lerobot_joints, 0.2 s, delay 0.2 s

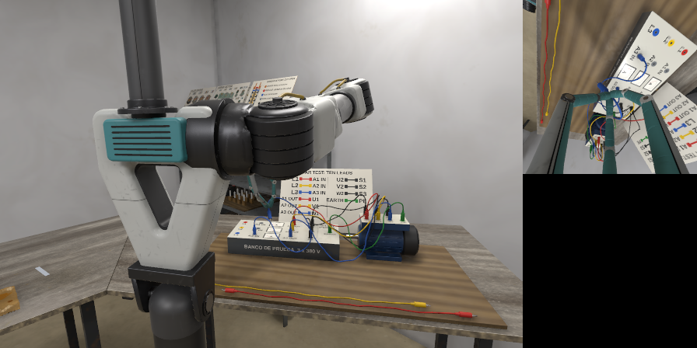R joints 101 22 -105 113 84 -92 92, 544 -50 1128, 19 -27 -94, 98 0 20, 0, tips 0 -3 197, 5 2 200, -5 2 200. Torso joints 523. Base. Camera -462 -307 1461, 94 26 -21, 26 -97 -3
{"j1.pos": 101.2, "j2.pos": 21.6, "j3.pos": -105.4, "j4.pos": 113.3, "j5.pos": 83.8, "j6.pos": -91.9, "j7.pos": 92.4, "grip.pos": 0, "thumb_x.pos": 0.0, "thumb_y.pos": -3.2, "thumb_z.pos": 197.4, "index_x.pos": 4.6, "index_y.pos": 1.7, "index_z.pos": 200.4, "middle_x.pos": -4.6, "middle_y.pos": 1.9, "middle_z.pos": 200.2, "t1.pos": 522.7, "forward.pos": 0.0, "left.pos": 0.0, "turn_left.pos": 0.0}

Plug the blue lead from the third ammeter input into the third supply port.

{"j1.pos": 99.8, "j2.pos": 8.7, "j3.pos": -106.1, "j4.pos": 110.4, "j5.pos": 73.4, "j6.pos": -92.9, "j7.pos": 119.4, "grip.pos": 32, "thumb_x.pos": 0.0, "thumb_y.pos": 22.6, "thumb_z.pos": 185.4, "index_x.pos": -35.4, "index_y.pos": -20.3, "index_z.pos": 175.4, "middle_x.pos": 34.3, "middle_y.pos": -20.2, "middle_z.pos": 175.2, "t1.pos": 523.5, "forward.pos": 0.0, "left.pos": 0.1, "turn_left.pos": 0.0}
